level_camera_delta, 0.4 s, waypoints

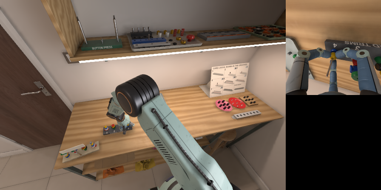R -114 745 411, 20 96 19, -94 14 32, 15, tips 0 -15 132, 13 7 132, -14 8 132. Base. Camera 774, 0 71 71, 100 0 0

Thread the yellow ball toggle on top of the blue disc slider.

R500499500500499500509t500496500i504502500m497502500 B500500500
